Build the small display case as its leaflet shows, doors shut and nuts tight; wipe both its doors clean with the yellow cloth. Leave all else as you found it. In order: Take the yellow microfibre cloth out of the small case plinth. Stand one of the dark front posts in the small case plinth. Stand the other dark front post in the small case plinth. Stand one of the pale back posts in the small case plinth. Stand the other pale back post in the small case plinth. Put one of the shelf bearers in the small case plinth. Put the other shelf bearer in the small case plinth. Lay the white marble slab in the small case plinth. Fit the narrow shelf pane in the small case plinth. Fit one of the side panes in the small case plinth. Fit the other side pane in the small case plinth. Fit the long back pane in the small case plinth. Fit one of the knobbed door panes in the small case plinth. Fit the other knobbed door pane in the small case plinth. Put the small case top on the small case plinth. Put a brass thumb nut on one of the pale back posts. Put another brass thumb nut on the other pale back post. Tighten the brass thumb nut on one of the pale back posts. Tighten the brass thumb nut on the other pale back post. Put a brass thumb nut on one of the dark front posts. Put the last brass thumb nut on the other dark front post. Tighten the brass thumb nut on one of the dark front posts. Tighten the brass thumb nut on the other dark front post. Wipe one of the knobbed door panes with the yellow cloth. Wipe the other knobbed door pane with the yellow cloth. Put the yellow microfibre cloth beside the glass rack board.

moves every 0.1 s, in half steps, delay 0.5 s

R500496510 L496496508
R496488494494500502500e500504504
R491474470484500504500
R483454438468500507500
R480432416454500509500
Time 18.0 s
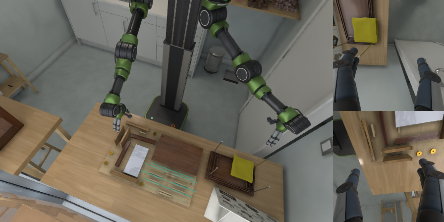C557 R446745390500600500463500407126t500425646i512574647m488574647e456659454 L672720364500600500537500593126t500575645i512426647m488426647e621654422

R478422412442500513500
R482420424434502513500
R489454458440502513500
R498504498452502509500t500501500i500499500m500499500
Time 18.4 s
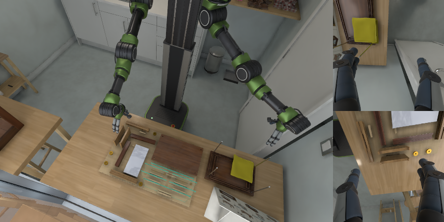C557 R445743387499600496463496407126t500425646i512574647m488574647e456659454 L672720364500600500537500593126t500575645i512426647m488426647e621654422

R503550528470502507500t500509500i500491500m500491500
R507572542486502504500t500512500i500488500m500488500
R507562538496500500500t500511500i500489500m500489500
R503538524t500510499i500490499m500490499
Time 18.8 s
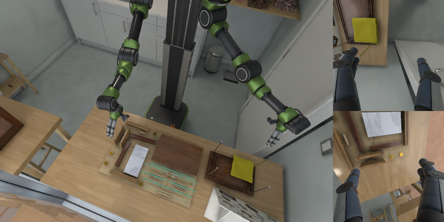C557 R442732372493594465464465414126t500425646i512574647m488574647e457672460 L672720364500600500537500593126t500575645i512426647m488426647e621654422

Rt500511500i500489500m500489500
Rt500511500i500489500m500489500
Rt500512500i500488500m500488500
Rt500511500i500489500m500489500
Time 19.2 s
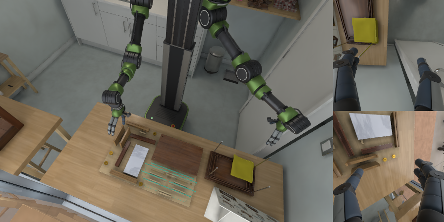C557 R443738375489586451464450421111t500435646i512563647m488563647e459688472 L672720365500600500537500593126t500575645i512426647m488426647e621654422

Rt500511500i500488500m500488500
R500498504t500512500i500488500m500488500
R500498506t500512500i500488500m500488500
R498496506t500503500i500498500m500498500
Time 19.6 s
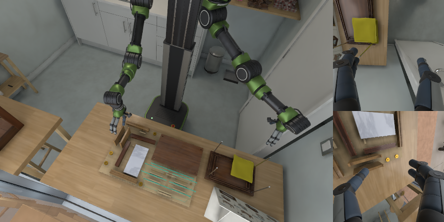C557 R443742376490587451464451421086t500448646i512551647m488551647e459691475 L672720364500600500537500593126t500575645i512426647m488426647e621654422

R498496506t500512497i500490498m500490498
Rt500503499i500498499m500498499
Rt500513497i500490498m500490498
Rt500499501i500500501m500500501
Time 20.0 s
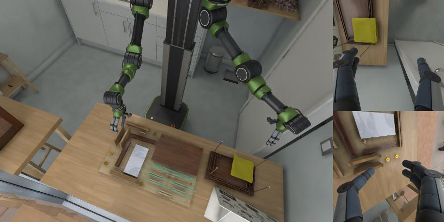C557 R443742376490587451464451421057t500462646i512537647m488537647e459691475 L672720364500600500537500593126t500575645i512426647m488426647e621654422

Rt500506500i500495500m500495500
R500502508t500495502i500502501m500502501 L496496506498502500500t500496500i500504500m500504500
R505514526500500502500 L492496502498510504500t500488500i500512500m500512500
R511532550500498502500 L486496500496522510500t500488500i500512500m500512500
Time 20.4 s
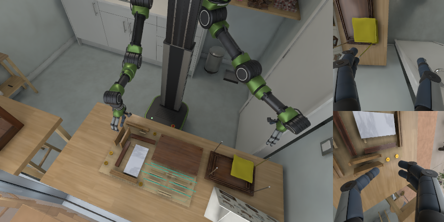C557 R443741377490587451464451421041t500471644i512529646m488529646e459692475 L672720364500600500537500593126t500575645i512426647m488426647e621654422

R520552582500496504500 L478492498494536516500t500489500i500511500m500511500
R526566611500494504500i500501500m500501500 L470490497492548520500t500489500i500511500m500511500
R533572635500492504500 L466486499492556520500t500489500i500511500m500511500
R535572651500492504500 L464484501492560518500t500489500i500511500m500511500
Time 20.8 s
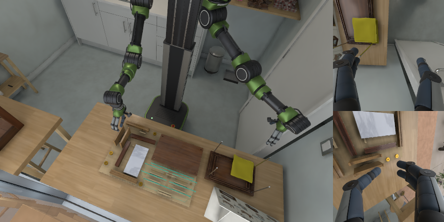C557 R443742377490587451464451421036t500473645i512527646m488527646e460692476 L672720364500600500538500593126t500573646i512429647m488429647e621655422

R537568661500492504500 L466484503494554514500t500489500i500511500m500511500
R537562665500492506500 L472486503494544510500t500489500i500511500m500511500
R537554667502494506500 L482490504496528506500t500489500i500511500m500511500
R536546669502494506500 L490494504498514504500t500497500i500502500m500502500
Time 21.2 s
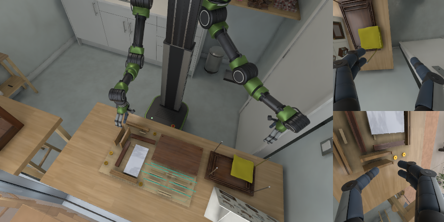C557 R446750390489586451467450420041t500470646i512528646m488528646e462701486 L668720363491600497555507583096t500557646i512444647m488444647e620661424

R536540671504492504500 Lt500487498i500510499m500510499
R536536671504492504500 Lt500498500i500502500m500502500
R534530673504492504500 Lt500487498i500511499m500511499
R530522675506494502500 Lt500502500i500500501m500500501
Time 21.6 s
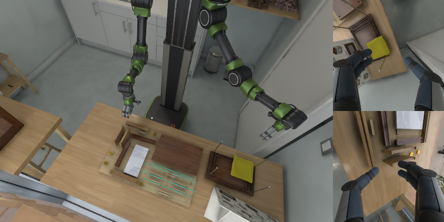C557 R452761415489586450472449419042t500470646i512529646m488529646e467714510 L663717362482598498576515564069t500544646i512458647m488457647e617669427

R526516677508496500500 Li500499500m500499500
R524510677508496498500
R524504677510498498500
R524500677512500496500
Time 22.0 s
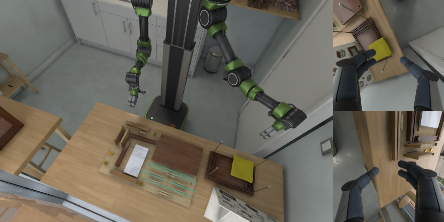C557 R458768443489586451477450417042t500470646i512529646m488529646e472719537 L662717363481598498578516561053t500535645i512464647m488464647e616670428

R524494675514500496500
R524492673516500496500
R526486669516502496500
R527484661518502496500
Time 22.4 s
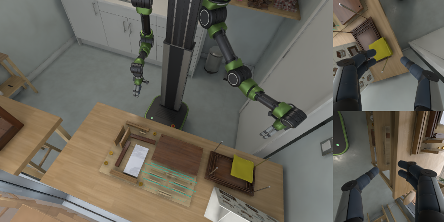C557 R462771471490588454479453414042t500470646i512529646m488529646e477716564 L662717363481598498578516561054t500536645i512465647m488465647e616670428

R523482637516502498500
R518484608514502498500
R511488568
hold
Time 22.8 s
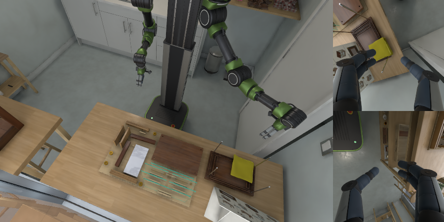C557 R466770499491592461479460411042t500470646i512529646m488529646e482706587 L662717363481598498578516561055t500536645i512464647m488464647e616670427

hold
R498500506
R498500504
hold
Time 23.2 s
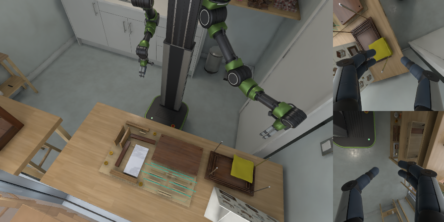C557 R469767521492595469477468408042t500470646i512529646m488529646e485693604 L663717363481598498578516561055t500536645i512464647m488464647e616670427

hold
hold
R498502502 L498494506
hold
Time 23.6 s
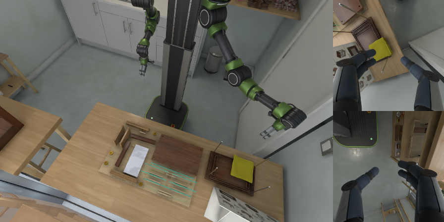C557 R470767523492595470477469408042t500470646i512529646m488529646e486690607 L662717362481598498578516561055t500536645i512464647m488464647e616670427

L498496506
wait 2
L498496504
hold
B502501500
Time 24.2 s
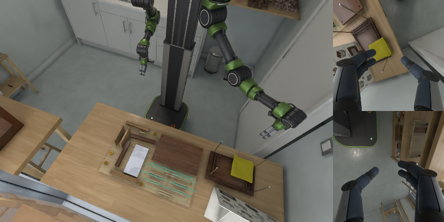C557 R469767523492595470477469408042t500470646i512529646m488529646e487690606 L662717363481598498578516561055t500536645i512464647m488464647e616670428

B511505502
B524510504
B536516506
B545521508
B550523509
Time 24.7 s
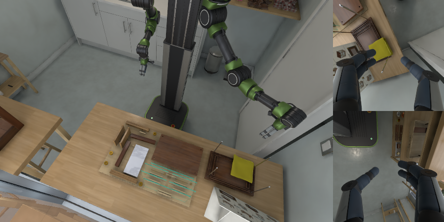C557 R469767523492595470477469408042t500470646i512529646m488529646e487690606 L662717363481598498578516561055t500536645i512464647m488464647e616670428

B551522508
B545520507
B536517506
B523511505
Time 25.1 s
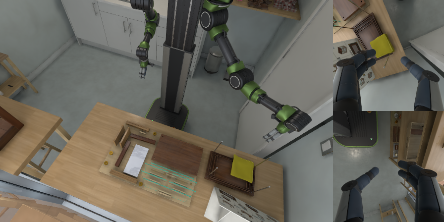C557 R470767512493595469478468408042t500470646i512529646m488529646e486690596 L665716354481598497577517562055t500536645i512464647m488464647e618670419

B510504502
hold
hold
hold
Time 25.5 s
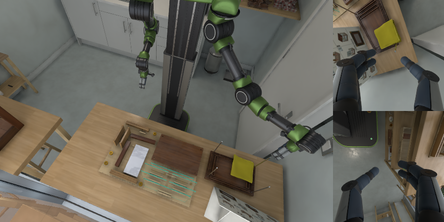C557 R472767485493595470480470407042t500470646i512529646m488529646e486690572 L671718332481598498575516564055t500536645i512464647m488464647e622670398

hold
hold
hold
hold
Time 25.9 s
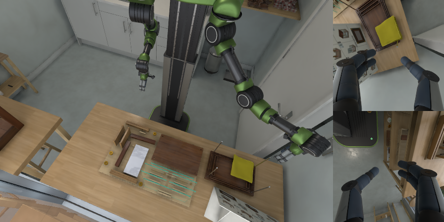C557 R472767482493595470481469407042t500470646i512529646m488529646e487689566 L672717330481598497575516564055t500536645i512464647m488464647e623672393

hold
hold
hold
hold
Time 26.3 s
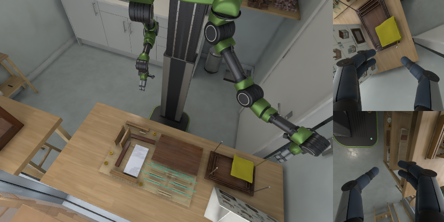C557 R472767482493595470481469407042t500470646i512529646m488529646e486690566 L672717330481598497575516564055t500536645i512464647m488464647e623670393

hold
L492496502498512502500
L484492504496524504500
L474486505494540504500
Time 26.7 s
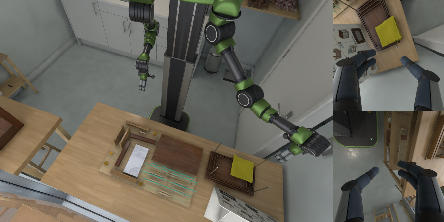C557 R472767482493595470481469407042t500470646i512529646m488529646e486690566 L672717330481598497575516564055t500536645i512464647m488464647e623671392

L468482509492554504500
L462478511490564502500
L458476513490570500500
L456476513490572496500
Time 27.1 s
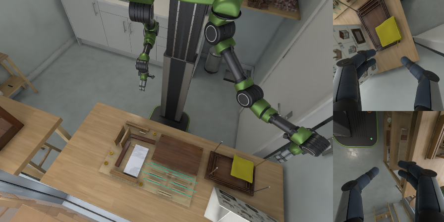C557 R472767481493595470481469407042t500470646i512529646m488529646e486690565 L671717330480598497577517562055t500536645i512464647m488464647e623671393

L456474515492574494500
L456474515492574490500
L456472517492572486500
L454472517490572482500
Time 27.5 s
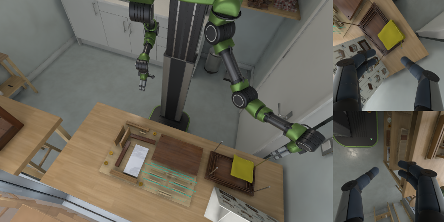C557 R472767482493595470481469407042t500470646i512529646m488529646e486690565 L666714331478598499591521536055t500536645i512464647m488464647e620677395

L456472517490570480500
L458484513490564478500
L462502509490554480500
L474526505492536486500
